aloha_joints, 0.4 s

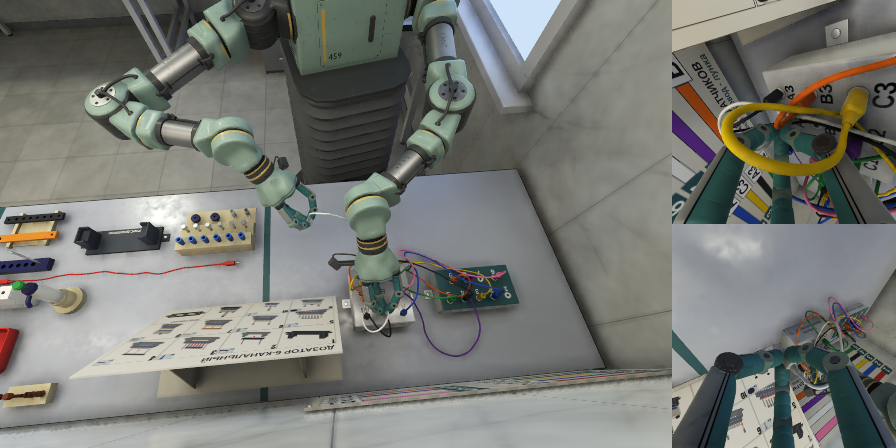R joints 68 68 -71 128 91 -67 35, 465 -220 151, 43 44 -79, 55 56 61, 5, tips 0 -9 142, 11 3 143, -11 4 143. L joints 84 -11 -99 50 74 -77 100, 695 -106 104, 63 2 -77, -77 -7 -63, 1, tips 0 3 146, 7 -8 148, -8 -9 150. Torso joints 351. Base. Camera 802 -242 777, -44 12 -89, 28 96 0
[1.465, -0.195, -1.728, 0.870, 1.292, -1.353, 1.742, 0.00, 0.000, 0.003, 0.146, 0.007, -0.008, 0.148, -0.008, -0.009, 0.150, 1.187, 1.183, -1.242, 2.242, 1.587, -1.171, 0.607, 0.03, 0.000, -0.009, 0.142, 0.011, 0.003, 0.143, -0.011, 0.004, 0.143, 0.351, 0.000, 0.000, 0.000]

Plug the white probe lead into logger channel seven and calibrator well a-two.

[1.481, -0.175, -1.722, 0.923, 1.301, -1.379, 1.764, 0.04, 0.000, 0.017, 0.146, 0.014, -0.010, 0.147, -0.011, -0.007, 0.147, 1.188, 1.184, -1.241, 2.244, 1.587, -1.172, 0.608, 0.09, 0.000, -0.009, 0.143, -0.017, 0.000, 0.124, 0.017, 0.000, 0.125, 0.351, 0.000, 0.000, 0.000]
